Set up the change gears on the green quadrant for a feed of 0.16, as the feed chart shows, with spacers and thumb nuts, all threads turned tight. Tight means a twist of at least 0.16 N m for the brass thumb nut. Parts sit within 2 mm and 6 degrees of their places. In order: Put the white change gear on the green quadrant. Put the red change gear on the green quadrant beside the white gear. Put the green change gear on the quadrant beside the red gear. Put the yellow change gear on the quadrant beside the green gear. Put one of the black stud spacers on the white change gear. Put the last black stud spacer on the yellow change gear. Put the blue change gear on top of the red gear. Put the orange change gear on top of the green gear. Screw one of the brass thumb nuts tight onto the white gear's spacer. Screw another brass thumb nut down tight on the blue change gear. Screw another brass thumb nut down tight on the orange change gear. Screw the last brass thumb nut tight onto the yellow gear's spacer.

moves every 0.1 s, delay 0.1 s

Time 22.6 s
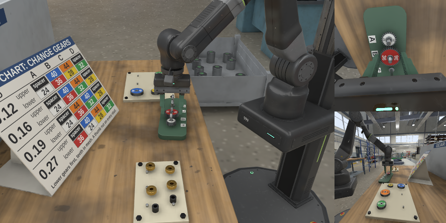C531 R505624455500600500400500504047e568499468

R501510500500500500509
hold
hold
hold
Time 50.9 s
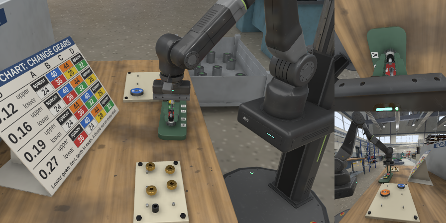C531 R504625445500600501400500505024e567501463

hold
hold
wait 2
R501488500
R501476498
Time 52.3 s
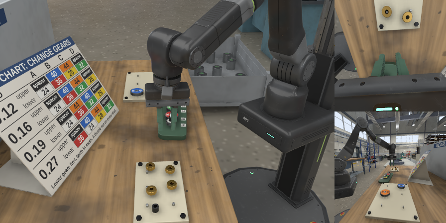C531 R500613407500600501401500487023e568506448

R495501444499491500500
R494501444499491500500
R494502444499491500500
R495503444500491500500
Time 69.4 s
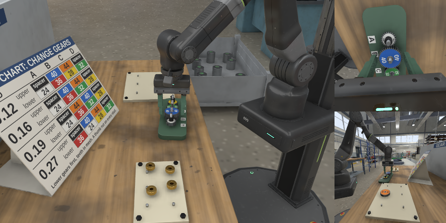C531 R505622455500600500400500505060e570498470

R496473531
R494483545
R492493553
R491499556
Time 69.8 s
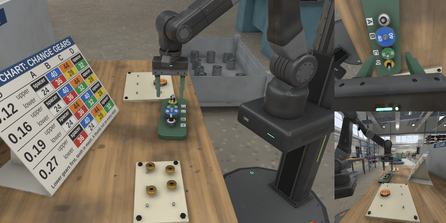C531 R502613470500600500400500506066e573495478

R492501557
R492502557
R491502556
R491502556
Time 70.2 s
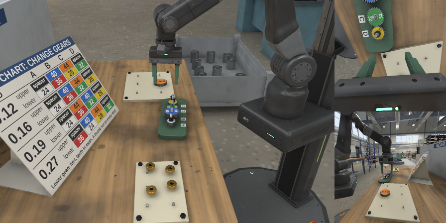C531 R498613495500600500400500506066e569497487

R492504556
R492507554
R493511549
R495515535
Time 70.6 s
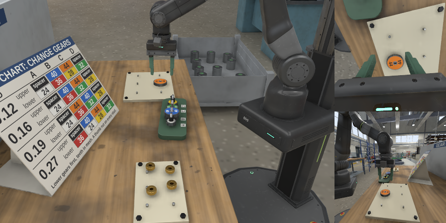C531 R494616519500600500400500506066e562500497

R498517519
R500511507
hold
hold
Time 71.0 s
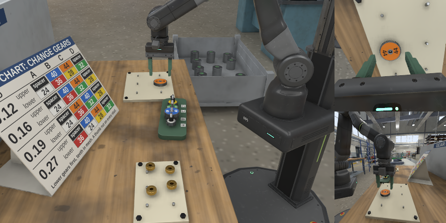C531 R493621527500600500400500506066e558502499

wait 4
R501499499
hold
hold
hold
R501510499
R501520499
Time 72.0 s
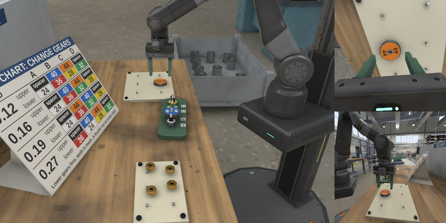C531 R493622527500600500400500506066e557503499

R501520499
R501514499
R501508499
R501504499
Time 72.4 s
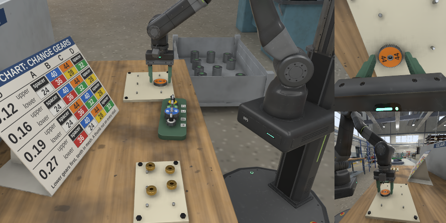C531 R493630527500600500400500506066e553506500

hold
R501500500
R501499500500500500482
hold
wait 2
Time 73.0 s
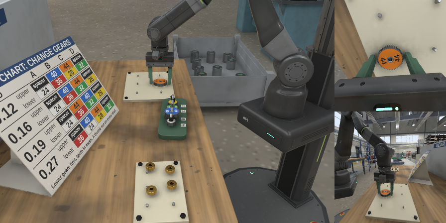C531 R493631527500600500400500505066e553506500

hold
hold
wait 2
R501490500
R501480498
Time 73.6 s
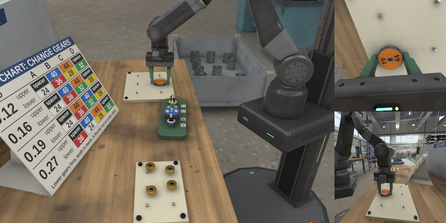C531 R493630527501600500400501506057e553505500

R503469489
R506463477
R509469462
R511480450
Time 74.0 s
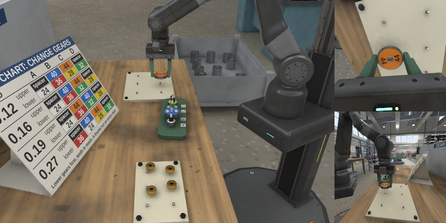C531 R495617520500600500400500506057e564499494

R512490445
R512495444499501500500
R512498444
R513499444
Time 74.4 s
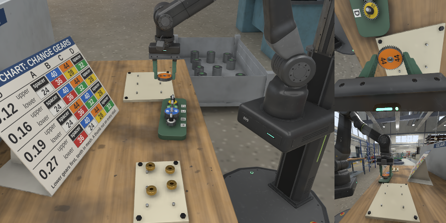C531 R499613496500600500400500506057e571496485

R513500445
R512501448500501500500
R509504459
R506505473
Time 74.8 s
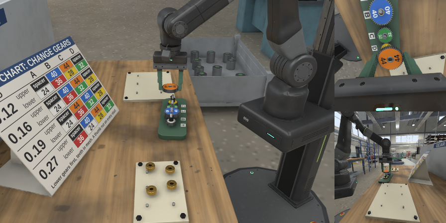C531 R504614473500600501400500507057e574495477

R503504487
hold
R501499500
hold
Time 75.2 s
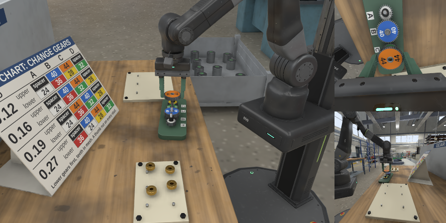C531 R505615467500600500400500507057e574495476

hold
hold
R501499501
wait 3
R501501500
R501503500
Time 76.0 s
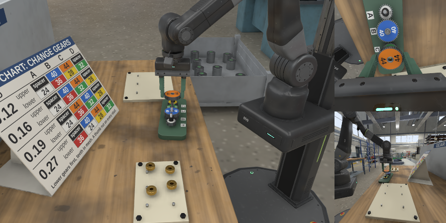C531 R505616468500600500400500507057e574496476

R501506500
R501508500
R501510500
R501511500
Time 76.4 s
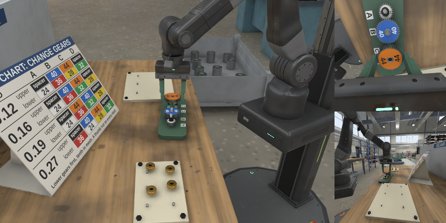C531 R505619468500600500400500507057e571497475

R500511500
R500510500
R501507500
R501504500500500501510
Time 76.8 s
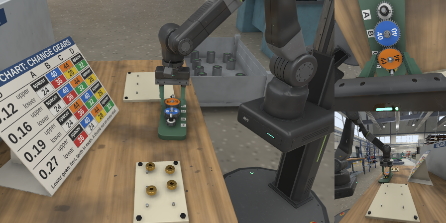C531 R505624468501600500400501507057e568498474

R501501500500500501509
hold
hold
hold
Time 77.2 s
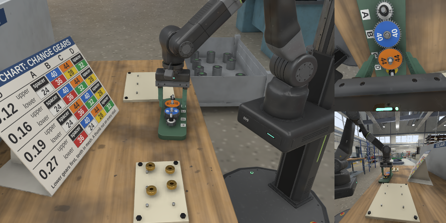C531 R505625468500600500400500507066e568498474

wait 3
R501488501
R500477498500498500468
R498472484500492500500
R495474469500484500500
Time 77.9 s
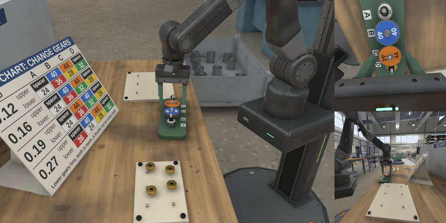C531 R505618466500600500400500504066e573496474

R493483459500470499500
R491494455500458499500
R491500453499454500500
R492501453499453500500
